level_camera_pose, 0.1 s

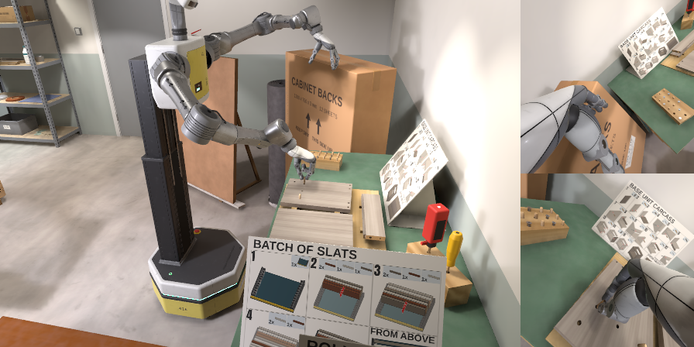R 160 701 1341, 0 100 0, 100 0 -8, 0, tips 17 41 134, 18 61 135, 7 47 73, -11 44 65. L 291 352 1853, -17 99 3, -91 -17 38, 104, tips 9 10 133, 25 -112 135, 7 -113 135, -11 -113 131. Base. Camera 1509, -1 45 89, 100 3 0
R540675585500600500600500492000t500500500i500500500m500500500r500500500 L573588713483599503409483538104t500500500i500500500m500500500r500500500 B500500500

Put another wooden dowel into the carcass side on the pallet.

R540676585500600500600500492000t500505499i501495498
